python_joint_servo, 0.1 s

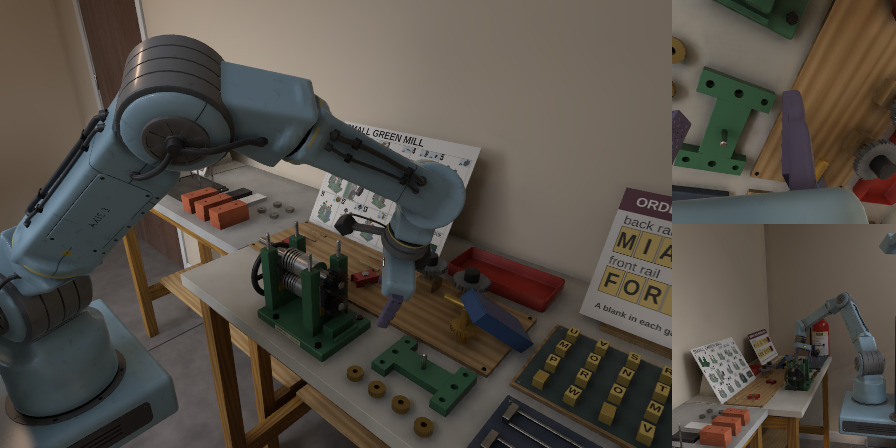R joints 70 44 45 91 -30 75 0, 479 -300 985, 7 39 -92, 74 59 31, 72. Torso joints 517. Base. Camera 0 -670 1369, 64 64 -42, 71 -71 -1
arm.servo_j([1.228, 0.773, 0.780, 1.593, -0.522, 1.317, -0.002])
arm.gripper.move(0.072)
torso.move(0.517)
base.move(0.000, 0.000, 0.000)

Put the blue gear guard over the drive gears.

arm.servo_j([1.205, 0.741, 0.772, 1.615, -0.612, 1.238, -0.080])
